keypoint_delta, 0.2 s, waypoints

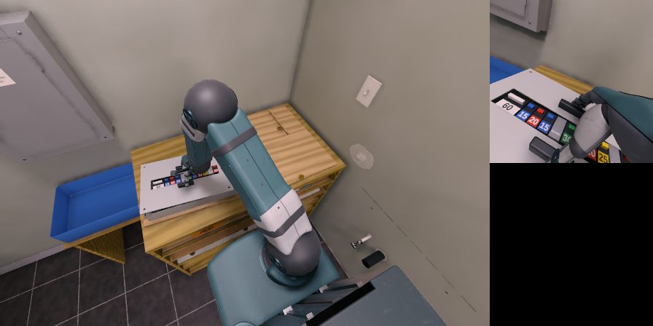R -272 752 488, -32 94 -11, -29 1 96, 96, tips 15 -13 122, 21 107 124, 4 106 125. Base. Head -24 54. Camera 870, 0 81 59, 100 0 0

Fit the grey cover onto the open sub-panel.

R500491499497501508502500496t500533503i499478505m500486501 B500500500 E500500
